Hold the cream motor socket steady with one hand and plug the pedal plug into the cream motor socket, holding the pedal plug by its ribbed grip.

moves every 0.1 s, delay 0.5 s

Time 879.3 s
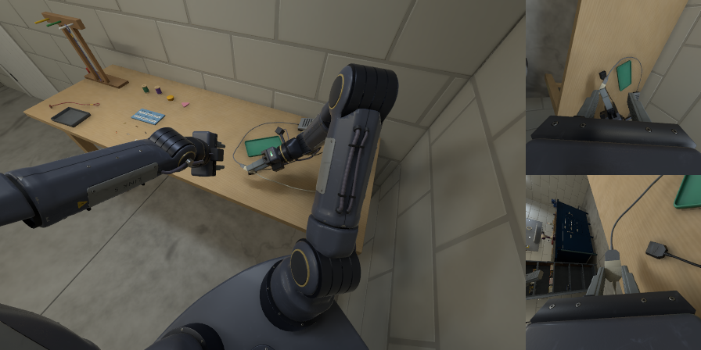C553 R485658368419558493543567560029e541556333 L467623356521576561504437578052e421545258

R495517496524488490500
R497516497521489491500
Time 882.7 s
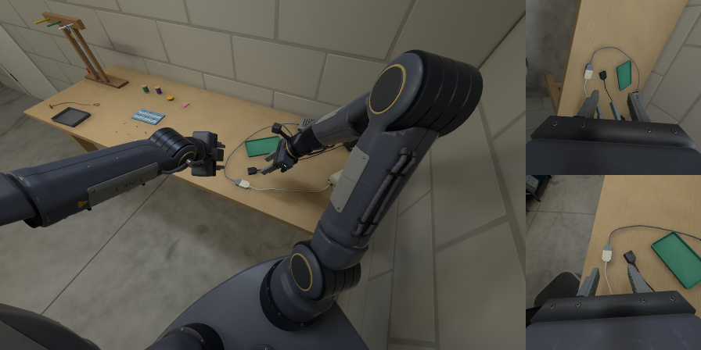C553 R499648368438577514522501597051e548543310 L467623356521576561504437578052e421545258

hold
hold
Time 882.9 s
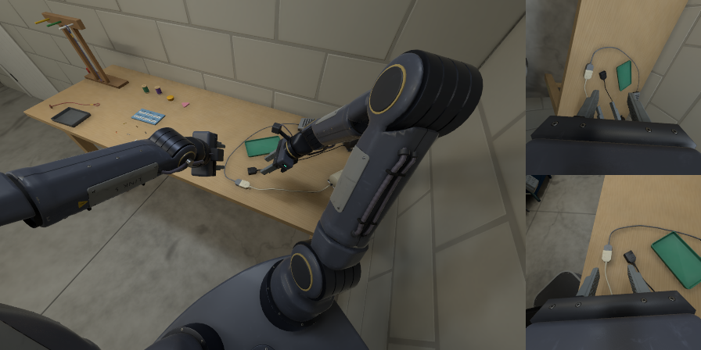C553 R499648368438577514522501597051e548543310 L467623356521576561504437578052e421545258

done
